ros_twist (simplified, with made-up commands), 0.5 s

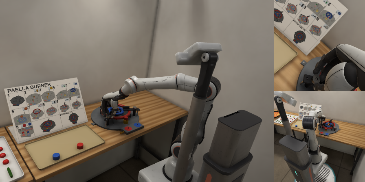R 525 199 85, 4 1 -100, 95 29 5, 16, tips 14 47 176, 35 89 178, 8 80 175, -15 61 80, -31 59 72. Base. Camera -480 796 760, 72 -57 -39, -58 -81 12

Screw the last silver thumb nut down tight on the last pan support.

twist: {linear: {x: 0.000, y: 0.001, z: 0.000}, angular: {x: 0.00, y: 0.00, z: 0.00}}
gripper: {position: 0.039}
thumb: {thumb_x: 0.010, thumb_y: -0.024, thumb_z: 0.003}
index: {index_x: -0.002, index_y: 0.012, index_z: 0.000}
middle: {middle_x: 0.003, middle_y: 0.033, middle_z: 0.006}
ring: {ring_x: 0.001, ring_y: -0.009, ring_z: 0.021}
little: {little_x: 0.001, little_y: -0.006, little_z: 0.017}
cmd_vel: {linear: {x: 0.000, y: 0.000}, angular: {z: 0.000}}
